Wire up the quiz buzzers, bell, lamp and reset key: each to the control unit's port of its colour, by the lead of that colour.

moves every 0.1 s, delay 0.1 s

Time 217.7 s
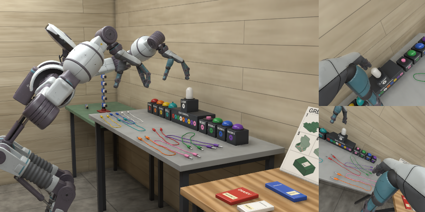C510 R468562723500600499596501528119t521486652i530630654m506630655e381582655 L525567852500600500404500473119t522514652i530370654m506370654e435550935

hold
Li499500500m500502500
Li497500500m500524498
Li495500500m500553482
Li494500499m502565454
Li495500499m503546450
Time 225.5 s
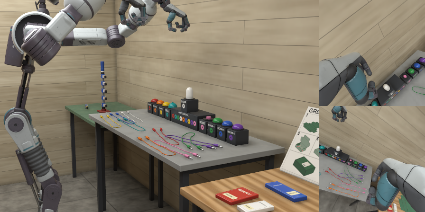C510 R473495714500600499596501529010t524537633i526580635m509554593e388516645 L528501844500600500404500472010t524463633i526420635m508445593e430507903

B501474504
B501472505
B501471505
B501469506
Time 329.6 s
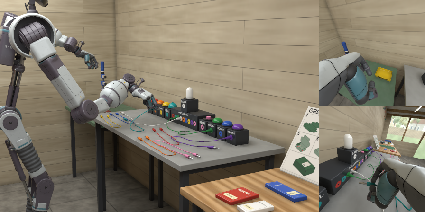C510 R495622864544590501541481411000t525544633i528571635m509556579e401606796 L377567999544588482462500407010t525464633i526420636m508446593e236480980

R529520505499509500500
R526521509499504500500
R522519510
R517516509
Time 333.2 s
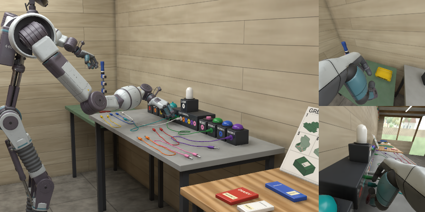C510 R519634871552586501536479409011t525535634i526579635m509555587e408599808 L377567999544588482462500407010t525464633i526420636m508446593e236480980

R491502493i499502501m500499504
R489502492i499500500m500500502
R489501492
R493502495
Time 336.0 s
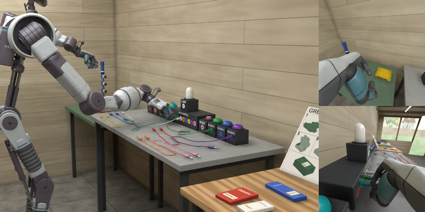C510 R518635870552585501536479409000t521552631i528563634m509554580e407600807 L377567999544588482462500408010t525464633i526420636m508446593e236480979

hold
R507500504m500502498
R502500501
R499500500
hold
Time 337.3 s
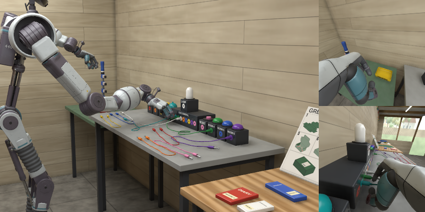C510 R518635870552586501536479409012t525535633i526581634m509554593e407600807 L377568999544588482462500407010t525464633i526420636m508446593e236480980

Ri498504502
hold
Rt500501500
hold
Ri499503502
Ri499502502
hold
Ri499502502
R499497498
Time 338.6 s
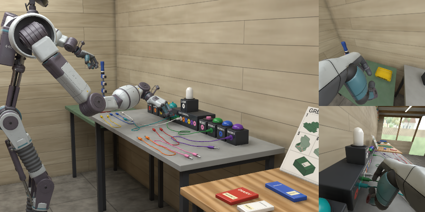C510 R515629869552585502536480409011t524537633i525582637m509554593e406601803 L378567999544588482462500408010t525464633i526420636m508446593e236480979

R477480490503500502500
R478482489504500502500i500498499
R482487491503500501500
R488491495
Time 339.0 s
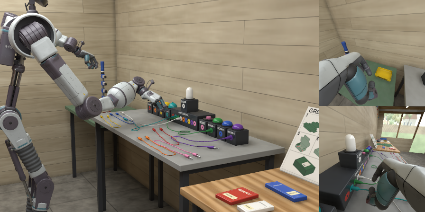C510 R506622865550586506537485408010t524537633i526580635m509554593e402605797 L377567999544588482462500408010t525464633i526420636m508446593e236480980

hold
hold
R501501500
hold
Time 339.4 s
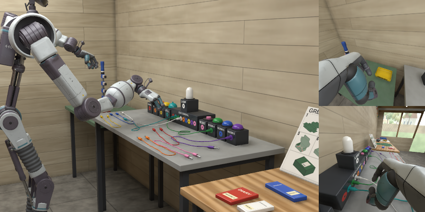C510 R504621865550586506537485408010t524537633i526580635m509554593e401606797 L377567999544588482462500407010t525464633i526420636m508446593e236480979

R500499496501498500500
R500497489501494501500e500502479
R500495480501490501500e500503464
R501493472502486501500
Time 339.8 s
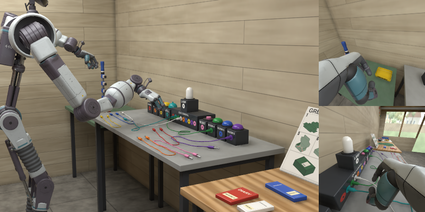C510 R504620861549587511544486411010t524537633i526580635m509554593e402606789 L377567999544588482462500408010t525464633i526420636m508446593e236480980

R501493468502483501500
R501492466502481501500
R501492466502480501500e496496437
R501492466502481502500e496492437
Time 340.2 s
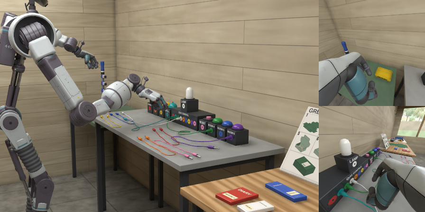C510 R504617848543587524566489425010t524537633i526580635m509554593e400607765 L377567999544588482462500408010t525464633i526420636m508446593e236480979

R501493466502481502500e496488438
R502494467502481502500e495484439
R502497466502481502500
R502497466502481502500
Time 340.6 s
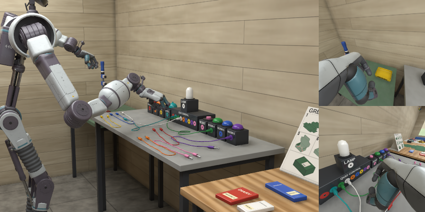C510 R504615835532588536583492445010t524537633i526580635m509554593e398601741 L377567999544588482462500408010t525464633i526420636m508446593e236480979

R501500466502480502500
R502502467501481502500
R502505467501481502500e497465446
R503506467501481503500
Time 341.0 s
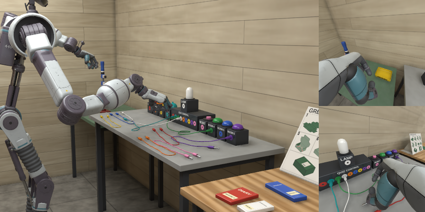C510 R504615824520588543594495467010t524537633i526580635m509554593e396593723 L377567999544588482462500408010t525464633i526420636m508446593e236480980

R503508467501481503500
R503508468501482502500
R502508472501484502500
R502505479501488502500
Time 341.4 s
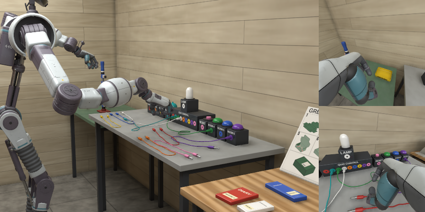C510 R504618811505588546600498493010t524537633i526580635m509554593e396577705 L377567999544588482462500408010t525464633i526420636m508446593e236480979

R502503487501493501500
R501502494
hold
hold
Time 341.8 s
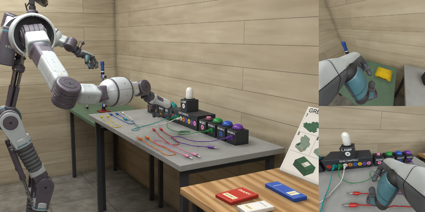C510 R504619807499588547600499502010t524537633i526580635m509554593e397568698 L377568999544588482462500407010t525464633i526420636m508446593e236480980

R499504510499497503500
R499509521499494506500
R499516533499491509500
R498524538499490511500
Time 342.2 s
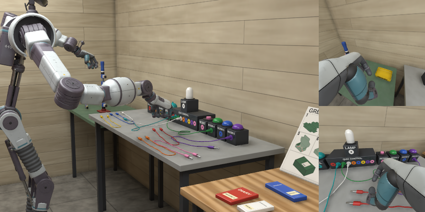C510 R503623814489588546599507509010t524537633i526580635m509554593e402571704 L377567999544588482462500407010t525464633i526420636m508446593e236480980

R498533531499492509500
R498539518499495505500
R498535506
R499526501
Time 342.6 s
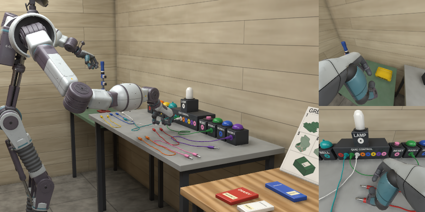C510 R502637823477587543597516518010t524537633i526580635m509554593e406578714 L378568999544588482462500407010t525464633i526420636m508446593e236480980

R500518499
R500516500
R500509500
R499505500
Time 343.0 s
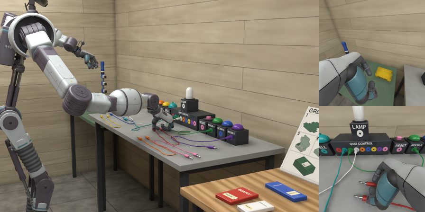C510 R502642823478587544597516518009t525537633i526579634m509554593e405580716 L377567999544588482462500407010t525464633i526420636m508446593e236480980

hold
Rt499502500i500498501
Rt499503500i500497501
Rt499499500i500500501
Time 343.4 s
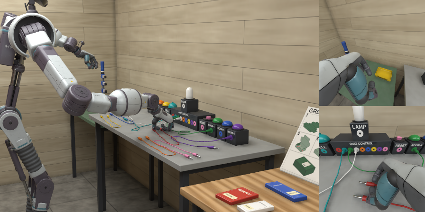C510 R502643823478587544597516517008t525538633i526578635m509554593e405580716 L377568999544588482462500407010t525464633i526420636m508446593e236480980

Rt499502499i500498499m500500499
Rt500505498i501495498m500500496
Rt500508497i501492497
Rt499507499m500500496
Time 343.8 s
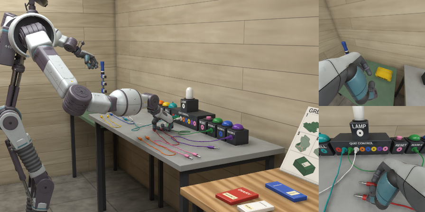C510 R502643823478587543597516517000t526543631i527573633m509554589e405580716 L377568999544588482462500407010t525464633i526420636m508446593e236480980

Rt498498502i499504502m500500503
R503504501500500498500t497497503i499504503m500500503
R508504502501500495500i499505503
R512505503501500492500t497497502m500500502
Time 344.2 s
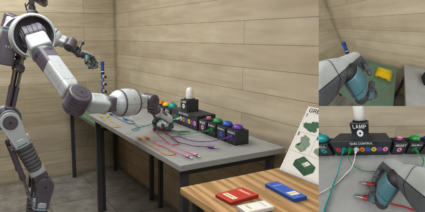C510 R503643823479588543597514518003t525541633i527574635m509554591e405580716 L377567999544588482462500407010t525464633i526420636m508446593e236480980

R513506503501500491500
R510507503501500493500t499502500i501496500
Rt499503499i501494499
Ri500495500
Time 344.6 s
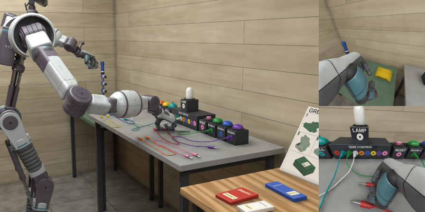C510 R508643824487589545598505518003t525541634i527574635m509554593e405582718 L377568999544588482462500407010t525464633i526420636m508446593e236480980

Rt499500500i500495500
Rt500502499i500499499
Rt501505498i501496498m500500497
Rt500509497i501494497m500499496
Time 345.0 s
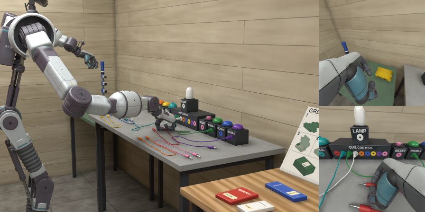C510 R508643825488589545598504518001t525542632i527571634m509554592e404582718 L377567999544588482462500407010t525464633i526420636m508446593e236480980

Rt500508497i501493497m500500496
R499501500500500500500t500508497i501493497m500500496
R499496500m500500496
R500486500i501492497m500500496
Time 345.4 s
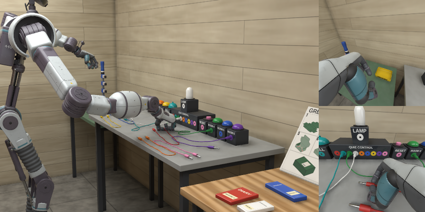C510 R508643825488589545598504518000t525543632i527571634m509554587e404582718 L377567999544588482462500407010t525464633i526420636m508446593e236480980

R500476500501500499500t501505498i501495498m500500496e504489492
R500468500t500503499i500497499m500500496
R499464500500500498500m500500496
R500465500m500501497
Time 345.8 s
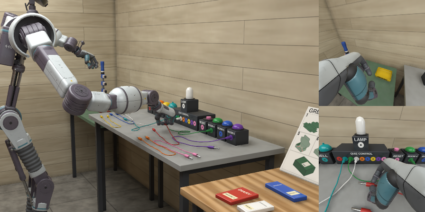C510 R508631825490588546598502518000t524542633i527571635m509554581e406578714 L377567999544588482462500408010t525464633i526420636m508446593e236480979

R500471500500500499500
R501480499m500501499
R500491500
R500498500
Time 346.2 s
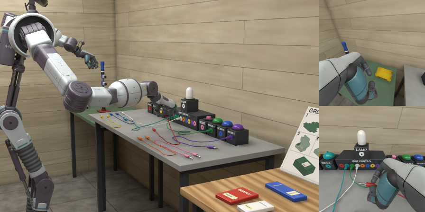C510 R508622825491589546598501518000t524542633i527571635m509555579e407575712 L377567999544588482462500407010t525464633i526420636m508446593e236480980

hold
hold
R493500510500498500500
R486499522500497500500
R478498535500496499500
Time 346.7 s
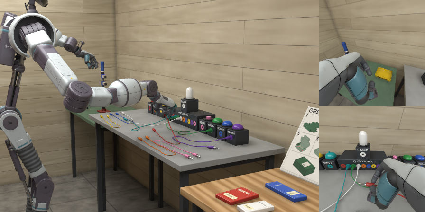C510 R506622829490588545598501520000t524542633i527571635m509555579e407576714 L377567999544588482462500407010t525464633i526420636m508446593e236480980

R473497544499495499500
R469497548499494500500
R469496549499493500500
R470496548499493500500t501505498i501496498e507512524
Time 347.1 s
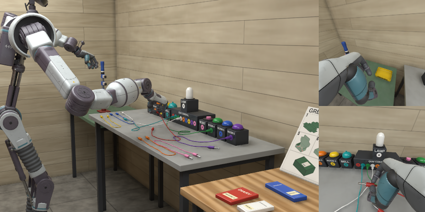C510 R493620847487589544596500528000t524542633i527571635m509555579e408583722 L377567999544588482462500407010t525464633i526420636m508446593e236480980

R470496548499493500500t501504498
R469496548499494500500
R469496548499494500500i501497498
R469496548499493500500i500497498
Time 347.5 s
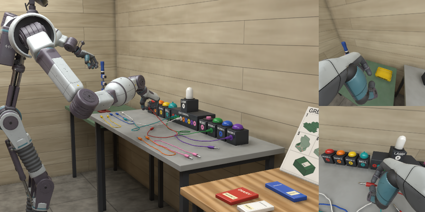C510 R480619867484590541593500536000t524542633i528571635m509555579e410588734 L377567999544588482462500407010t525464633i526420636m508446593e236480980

R469496548500493500500
R469497548500494500500
R469496548499494500500e506510536
R469496548499495500500e506509537
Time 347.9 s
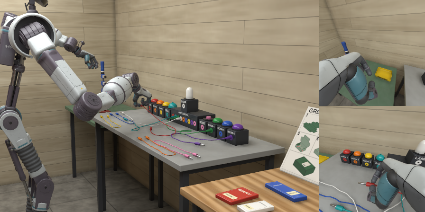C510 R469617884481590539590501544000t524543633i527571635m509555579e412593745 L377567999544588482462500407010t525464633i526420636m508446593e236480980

R470496546499496499500
R473497539500497500500
R477496533500497500500
R480497529
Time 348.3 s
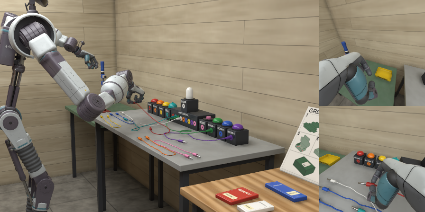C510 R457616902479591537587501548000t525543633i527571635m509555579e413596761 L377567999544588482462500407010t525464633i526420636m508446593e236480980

R479498529500498499500
R479497529
R479497529499499500500e499503527
R479497529e499502528
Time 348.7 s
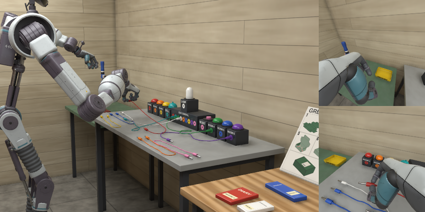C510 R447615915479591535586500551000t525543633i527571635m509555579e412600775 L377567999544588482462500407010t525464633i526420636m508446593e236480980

R479497529e497503528
R479498529
R480497528500499499500
R479497528499499499500
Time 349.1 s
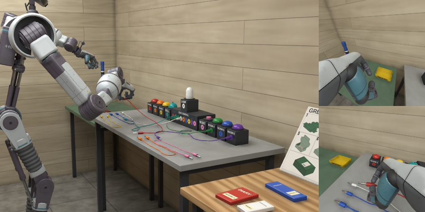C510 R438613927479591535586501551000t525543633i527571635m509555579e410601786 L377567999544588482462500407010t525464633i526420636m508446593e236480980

R478498528
R478497529
R479497529e495499528
R479497529500499499500
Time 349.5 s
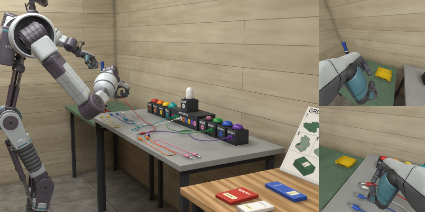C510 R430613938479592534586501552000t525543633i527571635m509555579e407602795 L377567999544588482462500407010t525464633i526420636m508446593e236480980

R480497528
R481498525
R485497521499500500500
R490499512
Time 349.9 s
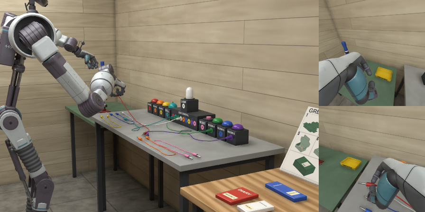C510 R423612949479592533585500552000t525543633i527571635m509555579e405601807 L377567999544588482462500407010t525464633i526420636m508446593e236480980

hold
hold
R501499500
hold
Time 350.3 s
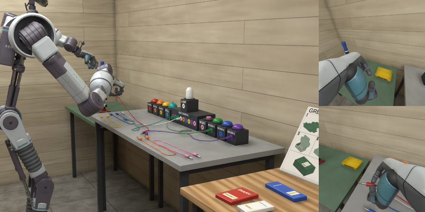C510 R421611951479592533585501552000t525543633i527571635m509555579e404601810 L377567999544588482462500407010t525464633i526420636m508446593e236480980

hold
hold
hold
R505500502501504501500
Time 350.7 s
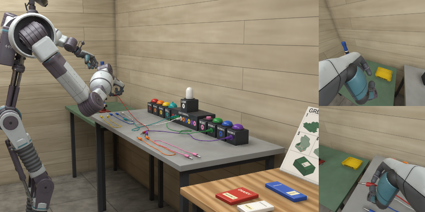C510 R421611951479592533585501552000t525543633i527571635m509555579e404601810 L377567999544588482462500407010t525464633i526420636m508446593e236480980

R512500504501508502500
R517501507501513503500e495500513
R521501509501517503500e494499517
R523501509501519504500i501496498
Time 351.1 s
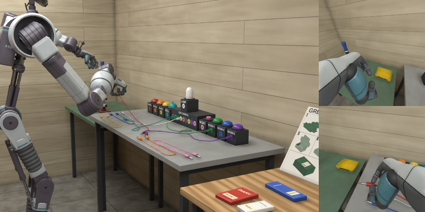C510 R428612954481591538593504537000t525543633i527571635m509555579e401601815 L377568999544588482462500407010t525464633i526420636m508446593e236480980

R523500509502520504500t501505499i501495498
R520502506501520504500t501506498i501494497
R517504503500520504500e498495515
R515504501500520504500t501507497i502493497e507491511
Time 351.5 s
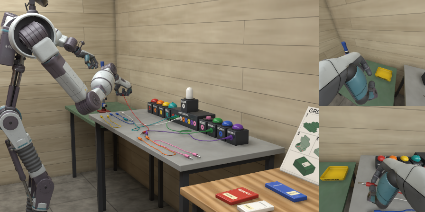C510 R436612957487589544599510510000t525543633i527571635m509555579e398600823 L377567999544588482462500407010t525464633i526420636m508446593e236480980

R515505500500520504500t501508496i502492496e512488509
R512506498500519504500i501492496e514486507
R512505497500519504500t501509496i501491496e516485507
R511506496500519505500e512487508
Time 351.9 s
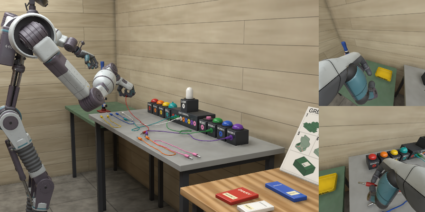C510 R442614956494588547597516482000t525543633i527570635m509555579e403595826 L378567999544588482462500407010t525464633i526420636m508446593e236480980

R510507496500519505500e512488508
R509505496501519505500e514485507
R509506495501519505500e511487507
R509507494501519505500e509488507
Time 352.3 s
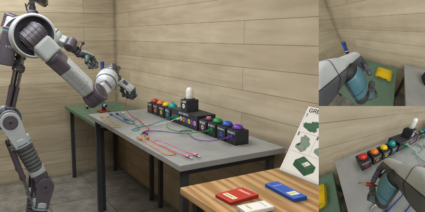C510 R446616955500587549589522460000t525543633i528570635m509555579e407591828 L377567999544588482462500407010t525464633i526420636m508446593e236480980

R507508493501519505500e506491507
R508507493502519505500e507490506
R507508494503519505500e510488505
R508509494503519505500e509488505
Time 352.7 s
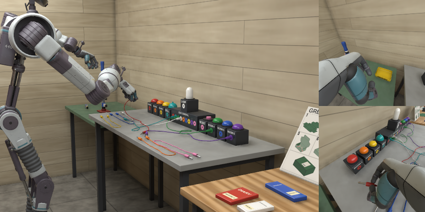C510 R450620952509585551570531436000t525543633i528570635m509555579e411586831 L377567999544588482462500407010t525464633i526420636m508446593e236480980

R509508494503518505500e507489506
R510509494503518505500e505491506
R510511495503519504500e506491506
R512513496503519504500e508489506
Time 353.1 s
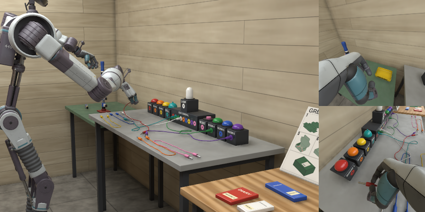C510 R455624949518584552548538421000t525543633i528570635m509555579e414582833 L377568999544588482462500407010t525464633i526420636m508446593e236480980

R515514498504518503500e510485506
R518519502503513502500e512481508
R519522506502508502500e512479510
R518521507e510481511
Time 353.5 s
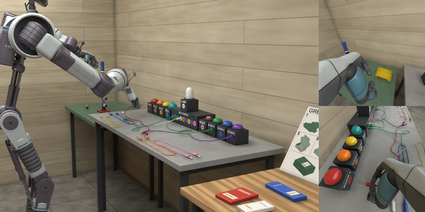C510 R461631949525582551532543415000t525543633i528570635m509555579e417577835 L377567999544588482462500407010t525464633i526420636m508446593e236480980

R516516507500501500500e507483510
R509509504500500500500e504489507
R503503501
Rt501508497i501493497m500500499
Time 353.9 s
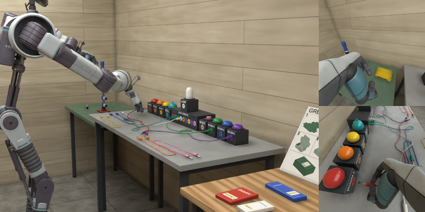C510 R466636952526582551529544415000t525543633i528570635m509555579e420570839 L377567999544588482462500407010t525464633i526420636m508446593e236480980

Rt501505498i500496498
R501500500t501504498i500497498
R506500502500499499500
R511500504501497498500e506492501
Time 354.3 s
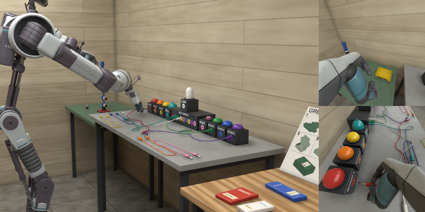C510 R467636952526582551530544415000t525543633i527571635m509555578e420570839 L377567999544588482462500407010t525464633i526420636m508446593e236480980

R512499504e508488502
R510499503i501495498e506488504
R505500502i501496498e502494504
R502500501
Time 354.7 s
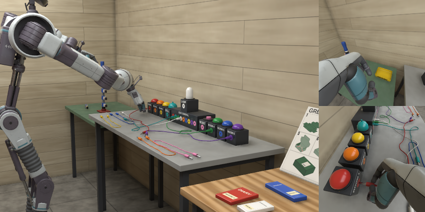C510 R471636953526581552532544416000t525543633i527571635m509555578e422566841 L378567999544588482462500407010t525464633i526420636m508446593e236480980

hold
hold
hold
R504500502t500505498i500495498m500500501
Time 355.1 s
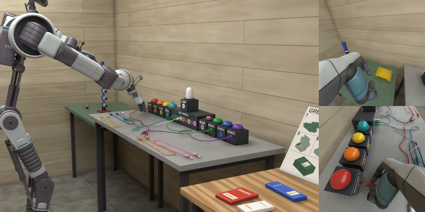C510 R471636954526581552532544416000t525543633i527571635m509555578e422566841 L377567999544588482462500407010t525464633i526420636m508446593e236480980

R507500504t501509496i501491496m500500502e502491506
R509500505t501512495i502489494m500500501e504487508
R509500504t501509496i501492496e503488508
R507500503t501503499i500497499
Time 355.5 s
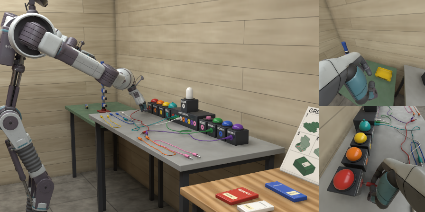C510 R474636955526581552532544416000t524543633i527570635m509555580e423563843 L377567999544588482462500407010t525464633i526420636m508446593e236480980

R504500502t501499500i500501500m500500499
hold
Rt501499500i500501500
Rt501499500i500501500
